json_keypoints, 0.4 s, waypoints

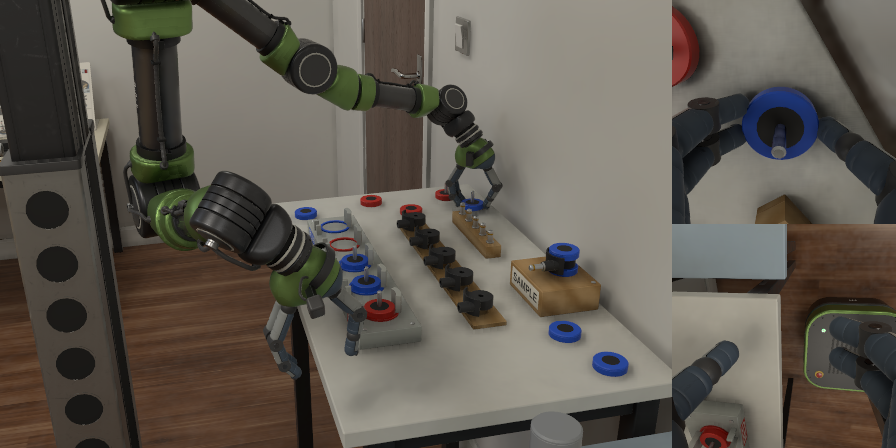R 245 -450 971, 13 1 -99, -99 -8 -13, 62, tips 0 -40 146, 12 39 147, -12 39 147. L 741 284 860, 4 5 -100, 77 -64 0, 45, tips 0 30 145, 12 -31 146, -12 -32 146. Base. Camera 108 -1292 1510, 18 91 -39, 98 -20 -3
{"right": {"points": [229.5, -451.7, 1090.3, 286.0, -446.5, 976.9, 204.9, -453.3, 965.9], "thumb": [0.0, -40.5, 146.0], "index": [11.5, 38.7, 146.8], "middle": [-11.5, 38.9, 146.8]}, "left": {"points": [736.6, 278.1, 980.0, 765.8, 263.2, 860.0, 715.9, 305.0, 860.4], "thumb": [0.0, 30.3, 144.7], "index": [11.5, -31.4, 146.4], "middle": [-11.5, -32.5, 146.0]}, "base": [0.0, 0.0, 0.000]}

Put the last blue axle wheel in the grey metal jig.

{"right": {"points": [229.4, -452.0, 1090.3, 286.3, -446.8, 977.0, 204.5, -453.6, 965.8], "thumb": [0.0, -40.9, 146.0], "index": [11.5, 38.6, 146.8], "middle": [-11.5, 38.6, 146.8]}, "left": {"points": [686.6, 264.6, 1026.6, 709.0, 252.2, 906.7, 673.8, 288.1, 907.0], "thumb": [0.0, 25.4, 143.8], "index": [11.5, -25.2, 145.4], "middle": [-11.5, -28.4, 146.0]}, "base": [0.1, 0.1, 0.000]}
